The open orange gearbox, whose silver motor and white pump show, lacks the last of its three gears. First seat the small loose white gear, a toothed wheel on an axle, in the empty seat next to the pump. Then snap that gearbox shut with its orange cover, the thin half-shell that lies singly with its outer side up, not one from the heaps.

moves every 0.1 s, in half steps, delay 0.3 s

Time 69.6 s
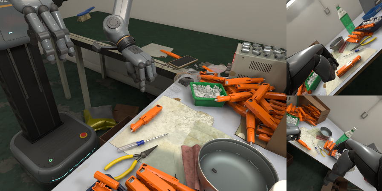C535 R450538351499600501582501442096t517487622i529606623m506607625r482607621e354533337 L499581388523594476437534570000t524456581i523453624m506456575r487460567e478501499

hold
L501502498
hold
Lt500500505i501493502
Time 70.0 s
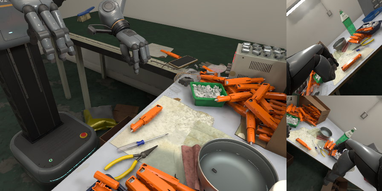C535 R449538351499600501582501442096t517487622i529606624m506607625r482607621e354533337 L495575395523594476437534570000t524456581i523453624m506456575r487460567e477498506

Lt498507526i502475505
Lt495529541i504455503
Lt493553534i504455499
Lt495548517i503466495
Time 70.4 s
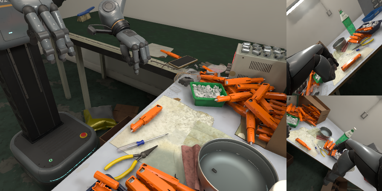C535 R449538351499600501582501442096t517487622i529606624m506607625r482607621e354533337 L495575395523594476437533570000t524456584i524449625m506456575r487460567e477498506

Lt498531502
Lt500513498
hold
Lt500499500i500498499
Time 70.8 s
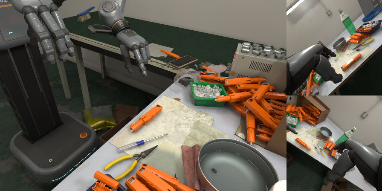C535 R449538351499600501582501442096t517487622i529606624m506607625r482607621e354533337 L495575395523594476437533570059t517505624i528401626m506456575r487460567e477498506

Lt501488502
Lt503478503
Lt504466503
Lt505466500
Lt505466496
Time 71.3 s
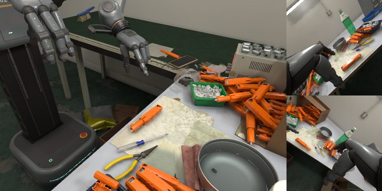C535 R449538351499600501582501442096t517487622i529606624m506607625r482607621e354533337 L495575395523594476437533570060t518505624i528400625m506456575r487460567e477498506

Lt504468492
hold
Lt502487496
hold
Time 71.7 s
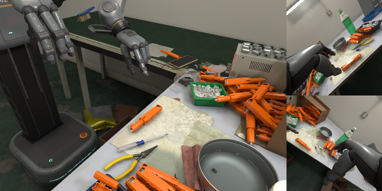C535 R449538351499600501582501442096t517487622i529606624m506607625r482607621e354533337 L495575395523594476437533570020t523465624i528400626m506456575r487460567e477498506

hold
hold
L501504498500498500500
L505528480503488505500
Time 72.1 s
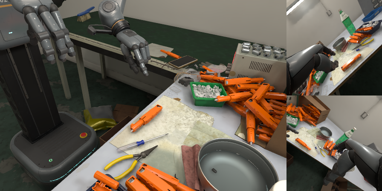C535 R449538351499600501582501442096t517487622i529606623m506607625r482607621e354533337 L495575395523594476437533570002t526447618i528400626m506456575r487460567e477498506

L509554461505476510500t500500499
L510566451504470512500t500501500e506524407
L508566452504468512500t500501500
L508558458503474510500t500501500
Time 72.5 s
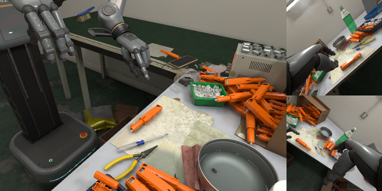C535 R449538351499600500582501442096t517487622i529606623m506607625r482607621e354533337 L497581391521596480429529564002t526447618i528400626m506456575r487460567e478500497

L508550465503482505500t500501500
L510540470501490503500t500501500
L509534473t500501500e494522466
L505520485t500501500
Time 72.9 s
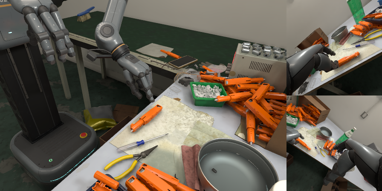C535 R449538351499600501582501442096t517487622i529606624m506607625r482607621e354533337 L498594382518598487416522550003t526448618i528400626m506456575r487460567e478507480

hold
L500498500
hold
L502502501500502500500
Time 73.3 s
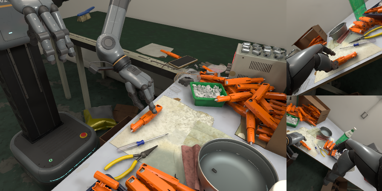C535 R449538350499600501582501442096t517487622i529606623m506607625r482607621e354533337 L500599378517598487415521549004t526449618i528400626m506456575r487460567e477511475

L503508503501508496500
L507516504500514494500t500499500
L505518504499512496500t500499499
L505516504
